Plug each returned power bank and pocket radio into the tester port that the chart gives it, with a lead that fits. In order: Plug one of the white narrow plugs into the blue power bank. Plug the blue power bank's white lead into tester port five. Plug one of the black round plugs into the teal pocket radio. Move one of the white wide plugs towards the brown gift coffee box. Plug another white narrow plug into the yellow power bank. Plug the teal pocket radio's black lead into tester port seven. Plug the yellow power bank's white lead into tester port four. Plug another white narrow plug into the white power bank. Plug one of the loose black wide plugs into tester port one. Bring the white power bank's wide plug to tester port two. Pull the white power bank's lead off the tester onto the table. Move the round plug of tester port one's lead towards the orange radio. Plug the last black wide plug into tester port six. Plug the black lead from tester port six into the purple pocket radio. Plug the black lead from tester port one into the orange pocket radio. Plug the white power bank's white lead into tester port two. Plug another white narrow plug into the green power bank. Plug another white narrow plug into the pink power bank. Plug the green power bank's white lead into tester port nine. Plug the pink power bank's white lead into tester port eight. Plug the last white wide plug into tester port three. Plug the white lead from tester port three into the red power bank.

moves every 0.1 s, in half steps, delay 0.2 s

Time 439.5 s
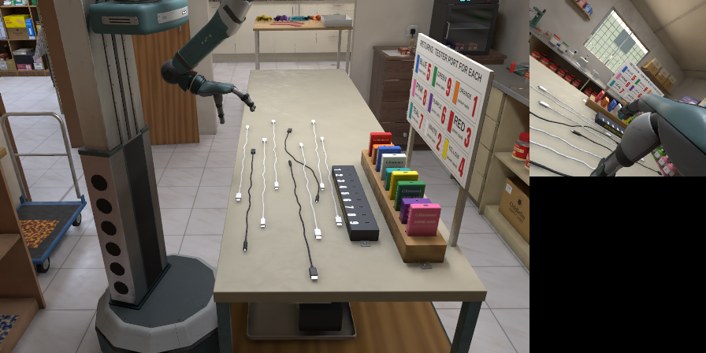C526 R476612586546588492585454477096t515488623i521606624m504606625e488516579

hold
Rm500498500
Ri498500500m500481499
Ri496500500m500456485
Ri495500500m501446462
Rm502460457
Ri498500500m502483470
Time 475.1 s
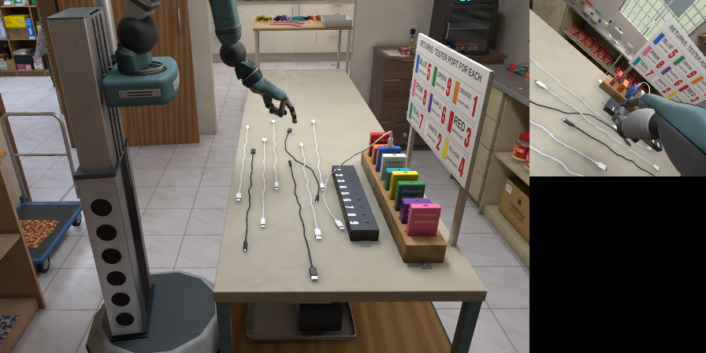C526 R505612571500600500600500493000t533578594i529609621m505540564e452475572

B486499561
B485499565
B485499570
R500500502 B484499574
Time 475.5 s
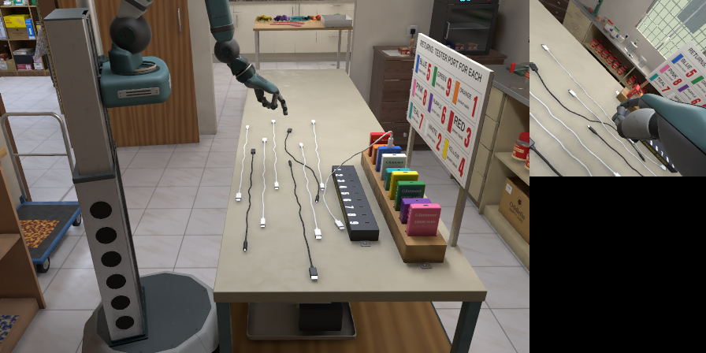C526 R497613589500600500599500510000t533578594i529609621m505540564e446475581

B483499577
B482499579
B482499582
B481498584
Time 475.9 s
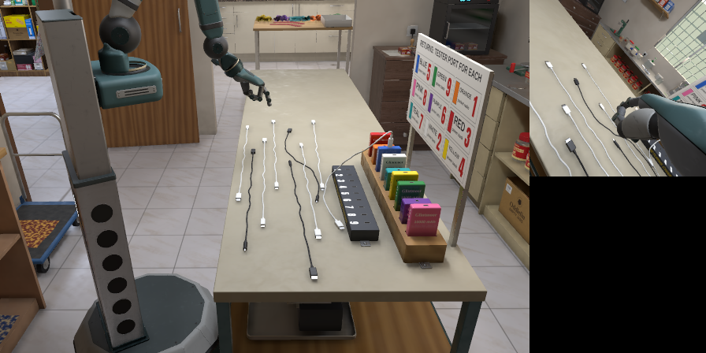C526 R484613611500600500595500533000t533578594i529609621m505540564e435475591

B481498585
B481498583
B481498583
B481498583
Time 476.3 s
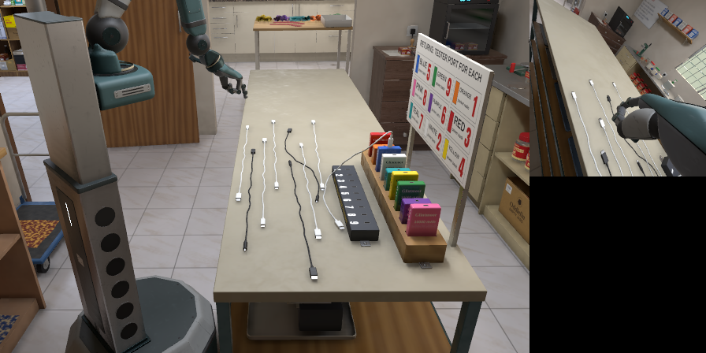C526 R463613630500600500583500555000t533578594i529609621m505540564e421475599

B482498581
B482498580
B483498576
B484498573
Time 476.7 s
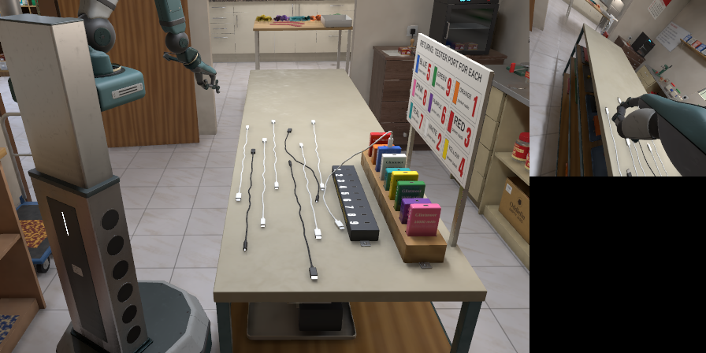C526 R439613643500600500567500574000t533578594i529609621m505540564e406475602

B485499569
B485499566
B486499561
B488499557
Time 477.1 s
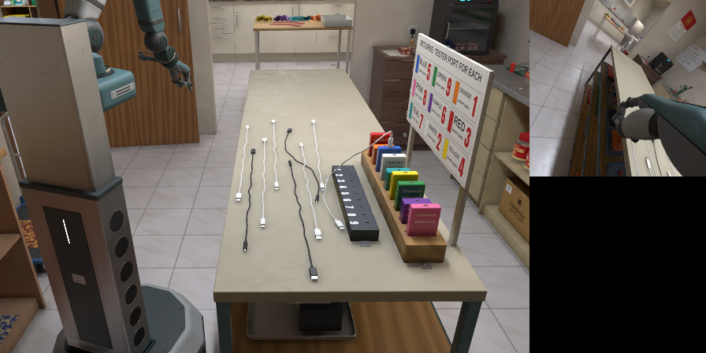C526 R416613649500600500549500587000t533578594i529609621m505540564e393475602

B489499551
R502500501 B490499545
B492499538
B493499531
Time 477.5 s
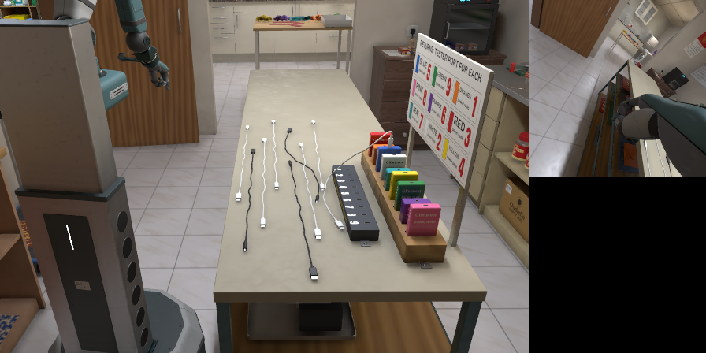C526 R398613650500600500534500594000t533578594i529609621m505540564e383475600

B494499525
B496499518
B498499511
R502500500
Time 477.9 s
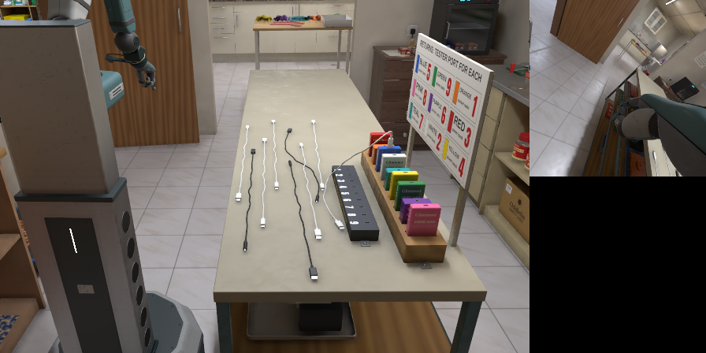C526 R388612650500600500526500597000t533578594i529609621m505540564e378475599

B495499502
R500500500 B486499501
B476499498
B468500495
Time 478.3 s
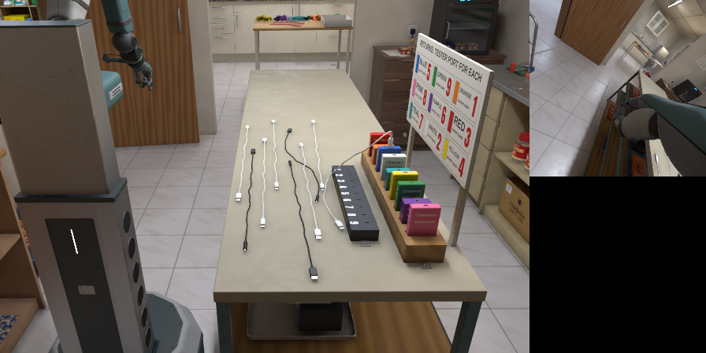C526 R386613649500600500524500597000t533578594i529609621m505540564e377475596

B460500493
B452500495
B445500495
B439501495
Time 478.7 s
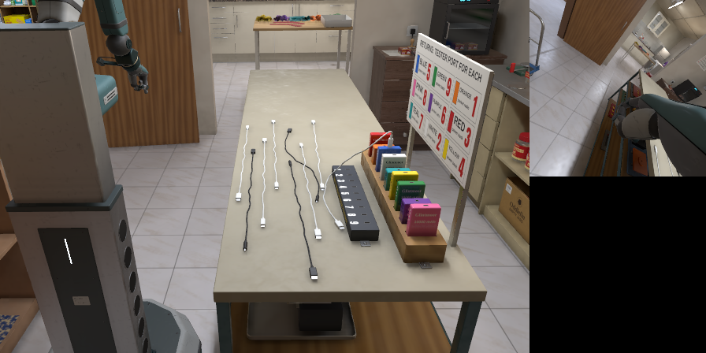C526 R386613634500600500524500597000t533578594i529609621m505540564e377475579

B435501495
B433501497
B431501498
B430501499
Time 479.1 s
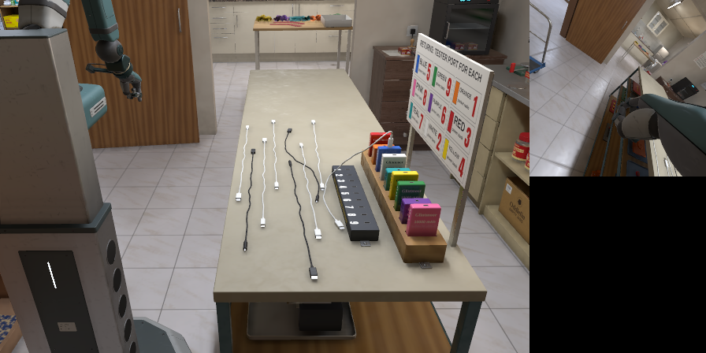C526 R386613607500600500524500597000t533578594i529609621m505540564e378475552

B431501500
B433501500
B436501500
B441501501
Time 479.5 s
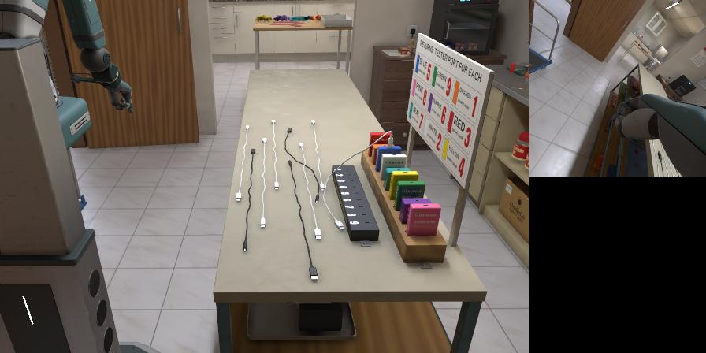C526 R386612576500600500524500597000t533578594i529609621m505540564e378475522

B447501502
B454500502
B462500502
B470500501
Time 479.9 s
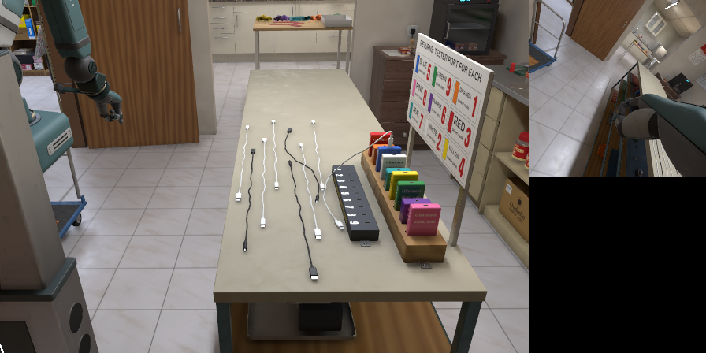C526 R386612551500600500524500597000t533578594i529609621m505540564e377475499

B479500500
B488500501
B497500499
B501500495
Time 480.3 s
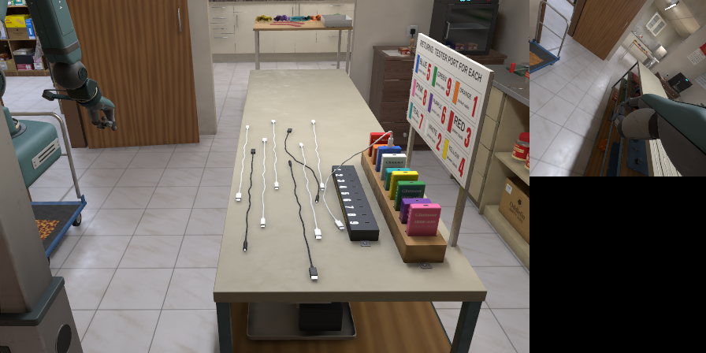C526 R386612540500600500524500597000t533578594i529609621m505540564e377475489

B503500488
B504500481
B505500474
R502500501 B506500467
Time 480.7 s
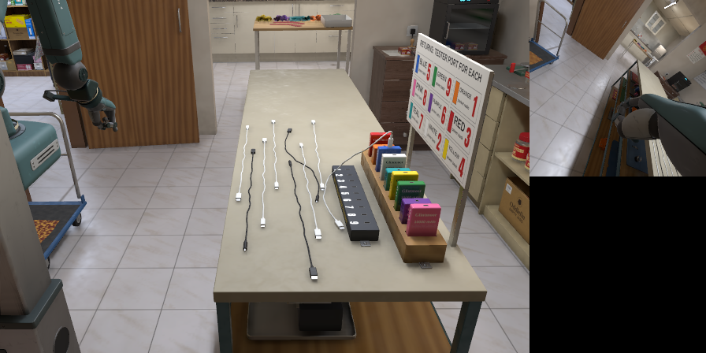C526 R389612540500600500526500596000t533578594i529609621m505540564e379475489

B508500461
B509500455
B510500449
B511500444
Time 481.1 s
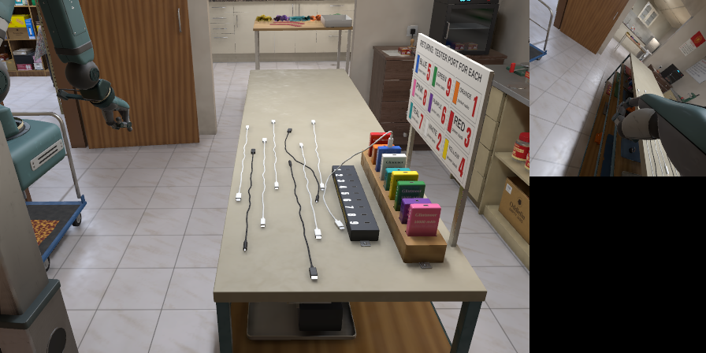C526 R400612540500600500536500593000t533578594i529609621m505540564e386475491

B512500438
B512500433
R502500500 B513500429
B514499426
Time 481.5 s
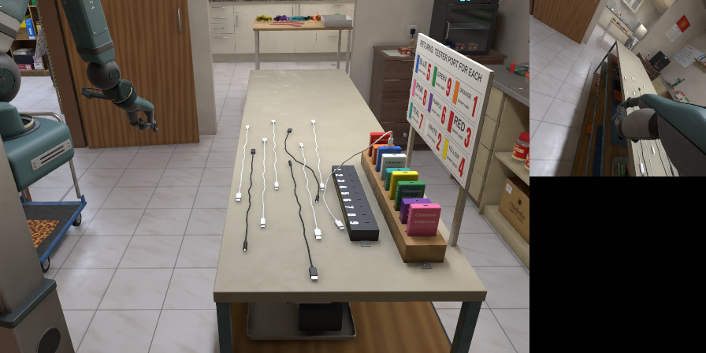C526 R419612537500600500552500585000t533578594i529609621m505540564e397475491

B515499422
B515499419
B516499418
B516499416
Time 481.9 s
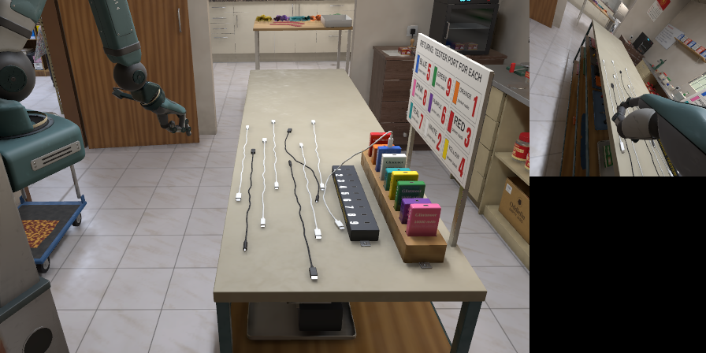C526 R443612529500600500570500572000t533578594i529609621m505540564e411475489

B516499414
B516499413
B517499413
B516499415
